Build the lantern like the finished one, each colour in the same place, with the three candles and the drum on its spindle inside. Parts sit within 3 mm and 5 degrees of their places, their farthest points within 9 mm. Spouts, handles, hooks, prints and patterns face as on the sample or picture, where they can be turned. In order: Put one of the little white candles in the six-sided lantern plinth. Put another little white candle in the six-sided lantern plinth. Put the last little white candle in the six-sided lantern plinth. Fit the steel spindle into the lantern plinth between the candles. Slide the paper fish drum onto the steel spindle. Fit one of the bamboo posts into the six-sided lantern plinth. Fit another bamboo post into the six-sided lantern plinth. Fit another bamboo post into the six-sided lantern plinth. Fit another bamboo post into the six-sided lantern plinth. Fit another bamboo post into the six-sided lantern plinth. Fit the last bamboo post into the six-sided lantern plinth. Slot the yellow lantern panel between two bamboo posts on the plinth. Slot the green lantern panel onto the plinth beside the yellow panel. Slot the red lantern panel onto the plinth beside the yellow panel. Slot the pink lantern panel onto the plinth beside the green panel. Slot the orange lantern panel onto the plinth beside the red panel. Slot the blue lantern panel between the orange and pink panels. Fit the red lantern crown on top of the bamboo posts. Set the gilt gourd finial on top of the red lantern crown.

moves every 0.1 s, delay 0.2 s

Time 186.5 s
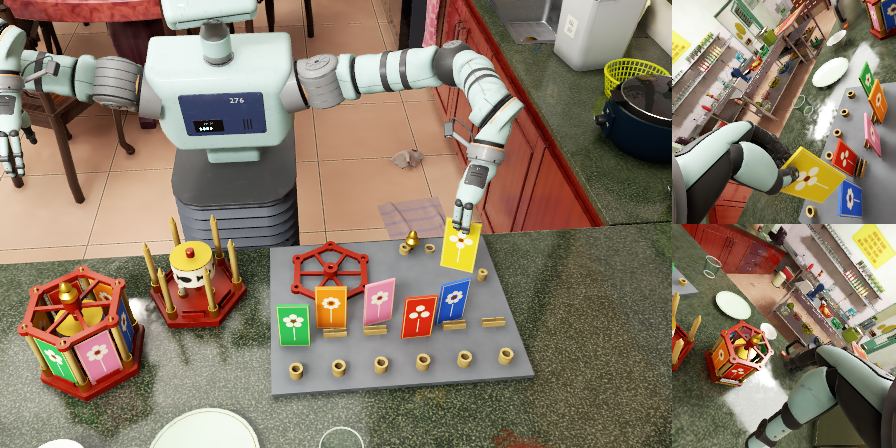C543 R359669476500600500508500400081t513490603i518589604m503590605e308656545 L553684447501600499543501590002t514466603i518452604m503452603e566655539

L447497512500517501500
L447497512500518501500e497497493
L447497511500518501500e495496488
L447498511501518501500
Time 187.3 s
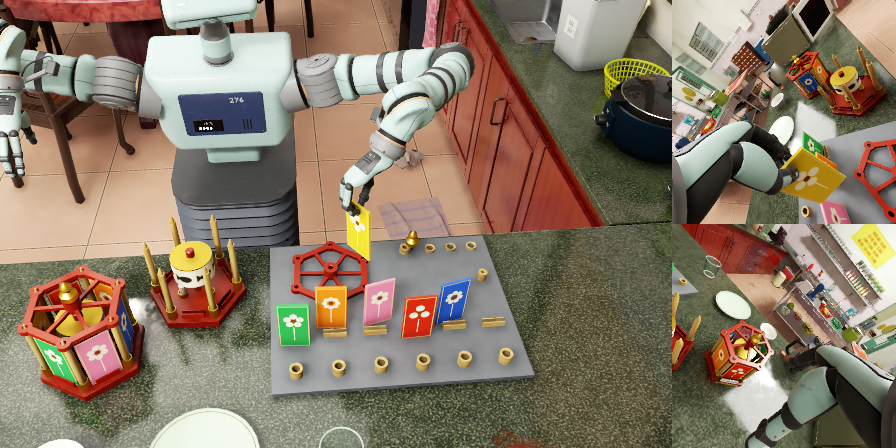C543 R359669476500600500508500400081t513490603i518589604m503590605e308656545 L504682457501600499585500552002t514466603i518452604m503452603e562653530

L448496512500518501500e484497473
L448496512500518501500e481497471
L448497511500518501500e479499470
L449497511500518501500e475498469
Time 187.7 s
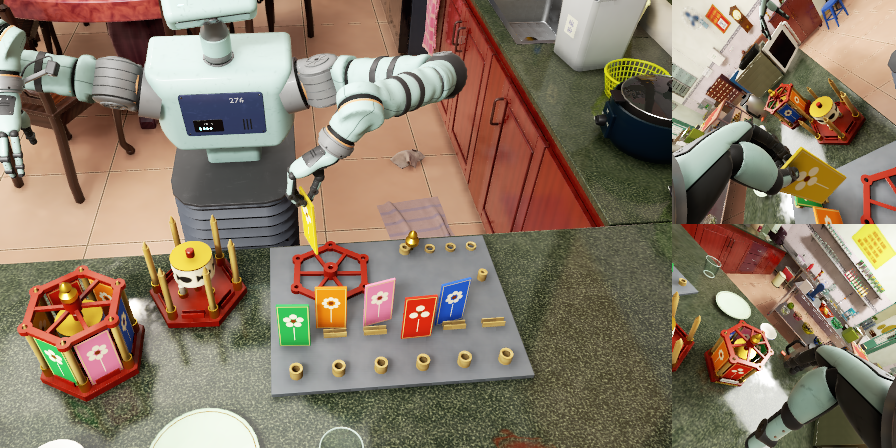C543 R359669476500600500507500400081t513490603i518589604m503590605e308656545 L481681462500600499597500526002t514466603i518452604m503452603e555652518

L449497512500518501500e472499469
L449497512500518501500e469499470
L449497511500517501500
L448496511500516501500
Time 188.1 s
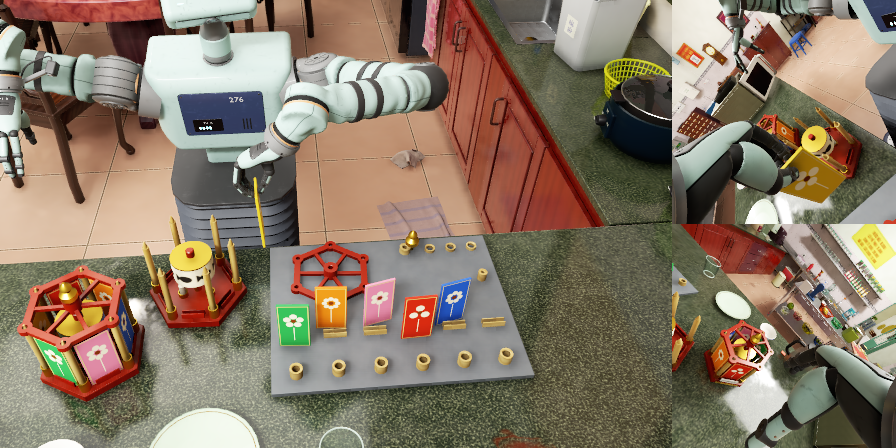C543 R359669476500600500507500400081t513490603i518589604m503590605e308656545 L460680466500600500600500502002t514466603i518452604m503452603e542651505

L449497512500516501500
L449497513500516500500
L449498512500515500500
L449498511499514501500e452508482
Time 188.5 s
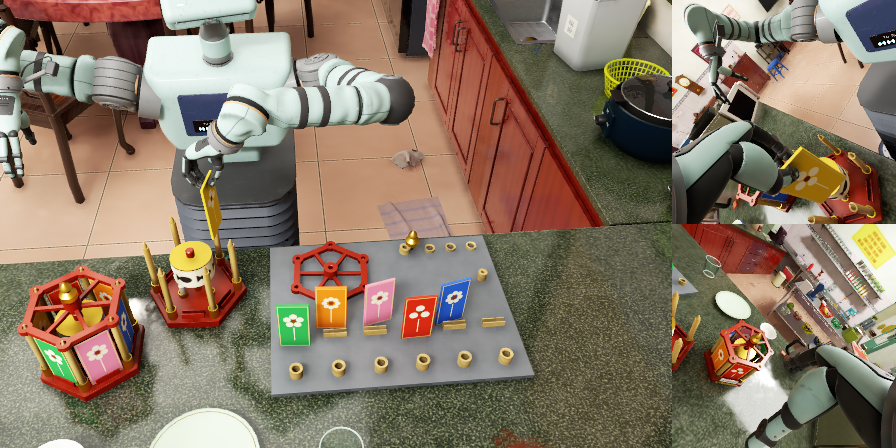C543 R359669476500600500507500400081t513490603i518589604m503590605e308656545 L434680472500600500596500474002t514466603i518452604m503452603e523651493

L452499511499513501500e451511485
L456501511500511501500e452515488
L467504508500508501500e464513493
L480506506500505501500e477511496
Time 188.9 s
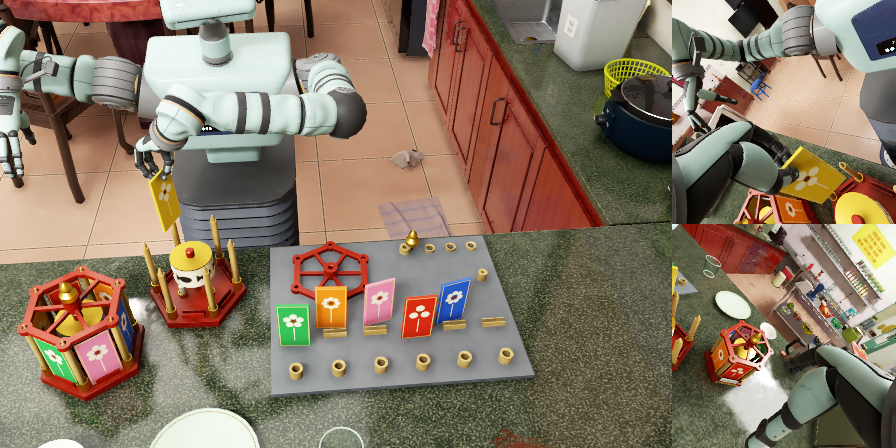C543 R359669476500600500507500400081t513490603i518589604m503590605e308656545 L413680476500600501590501456002t514466603i518452604m503452603e501655487

L491503504e489507498
Le498502500
hold
hold
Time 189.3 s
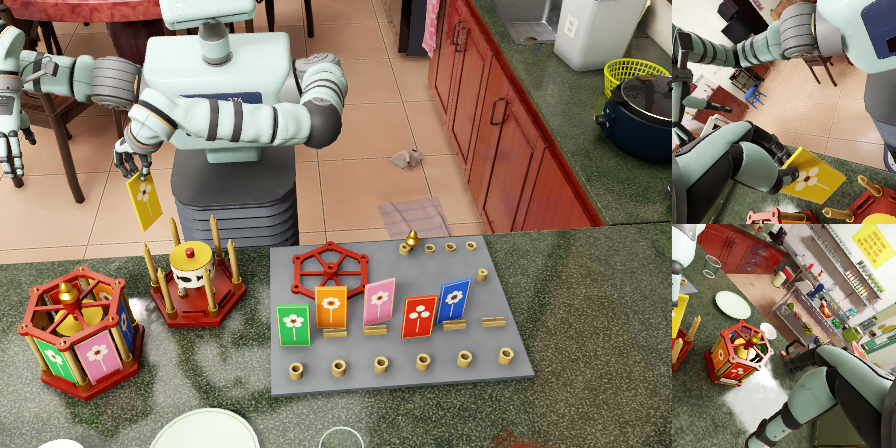C543 R359669476500600500508500400081t513490603i518589604m503590605e308656545 L409682477499600501588501453002t514466603i518452604m503452603e495657486

L501499501
hold
L502499501
L503499501
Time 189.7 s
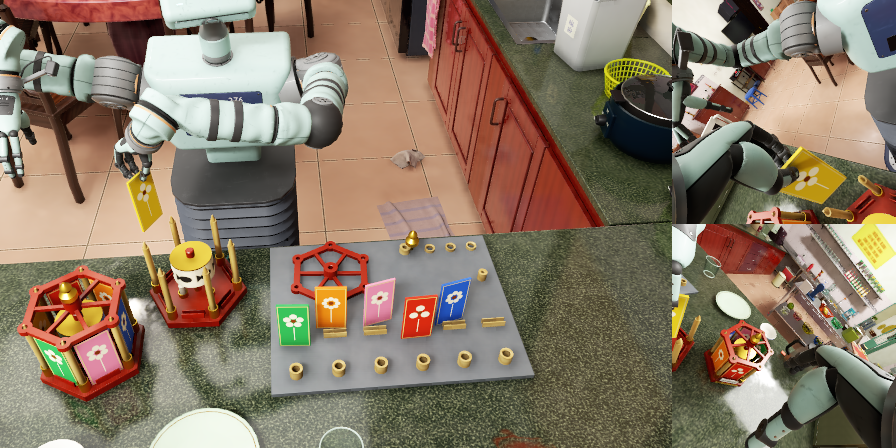C543 R359669476500600500508500400081t513490603i518589604m503590605e308656545 L409682477499600501588501453002t514466603i518452604m503452603e495657486

hold
hold
hold
L502506502501503502500
L503514502501505503500
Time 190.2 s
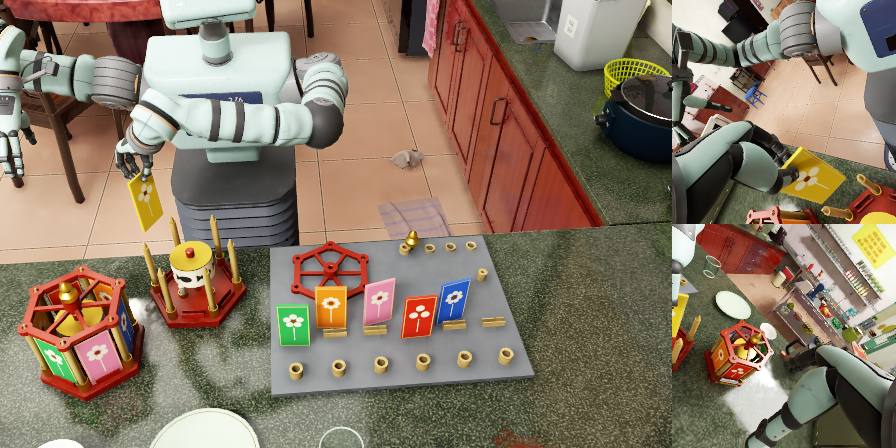C543 R359669476500600500508500400081t513490603i518589604m503590605e308656545 L409682477499600501588501453002t514466603i518452604m503452603e496657486

L504524501501503502500
L504532500
L504536500
L504536500
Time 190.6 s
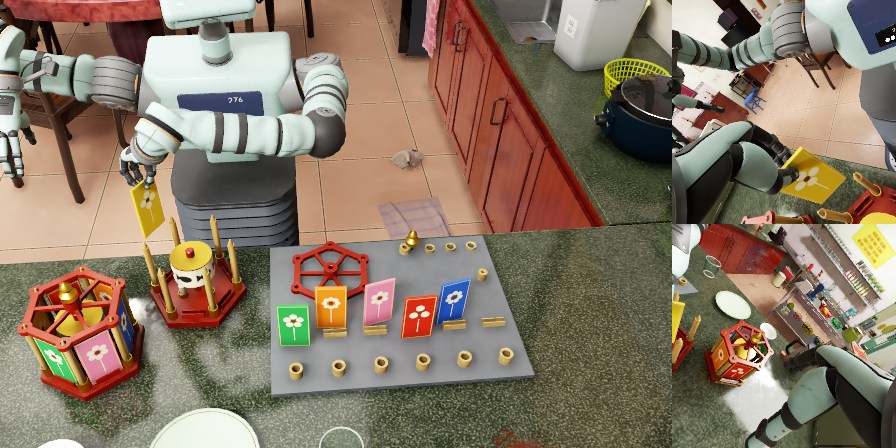C543 R359669476500600500508500400081t513490603i518589604m503590605e308656545 L410691477496600502586504449002t514466603i518452604m503452603e498666484

L503536500
L503535500
L503529500e503518500
L502521501e502512500
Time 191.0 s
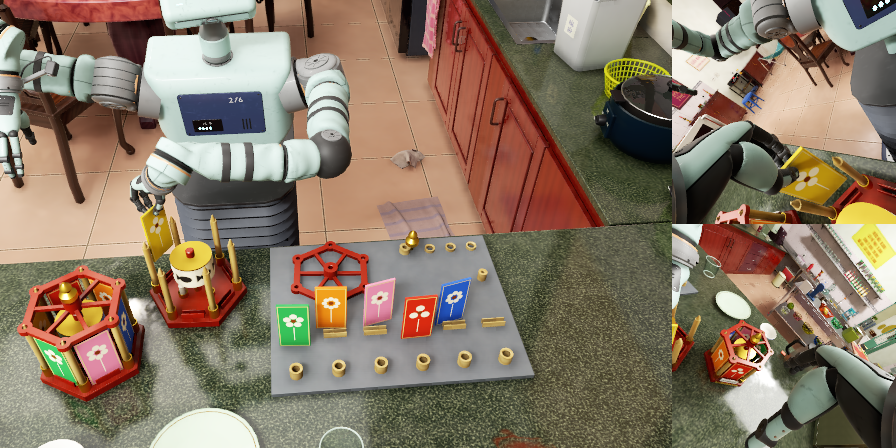C543 R359669476500600500508500400081t513490603i518589604m503590605e308656545 L411708477496600502586504449002t514466603i518452604m503452603e500677483

L502511501
hold
hold
hold
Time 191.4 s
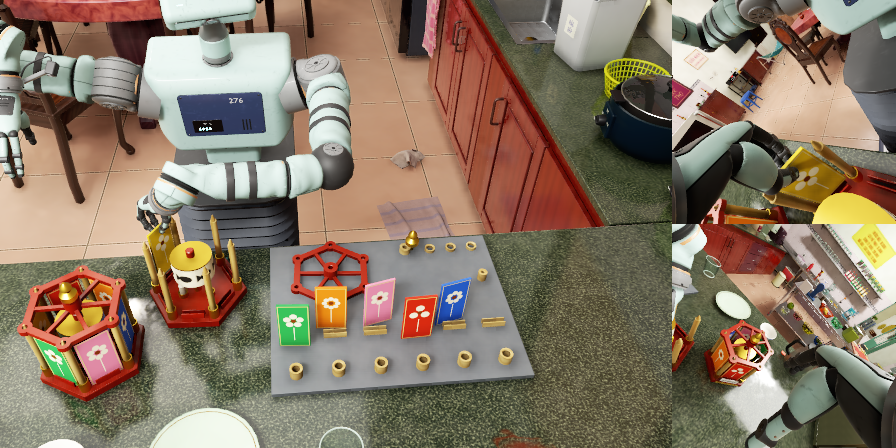C543 R359669476500600500507500400081t513490603i518589604m503590605e308656545 L412716476496600502586504449002t514466603i518452604m503452603e501680483

hold
L500499501
L500499502500499501500
L500501502
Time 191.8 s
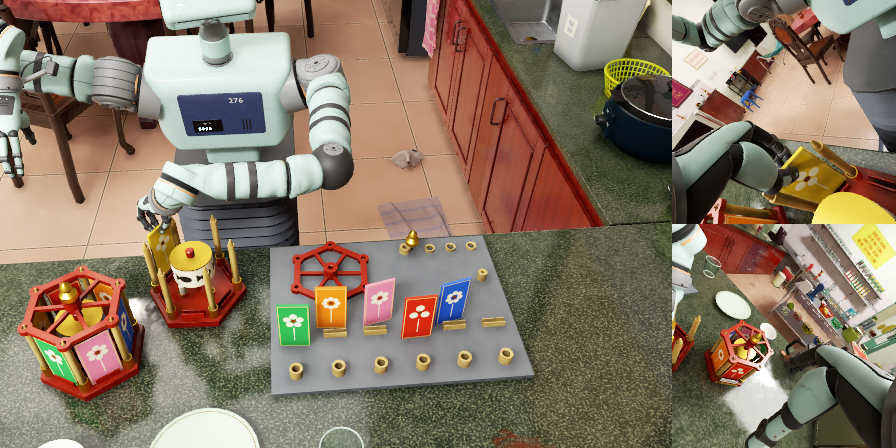C543 R359669476500600500508500400081t513490603i518589604m503590605e308656545 L412716476496600502586504449002t514466603i518452604m503452603e501680483

L501503501
L501507501
L501510502
L501511502
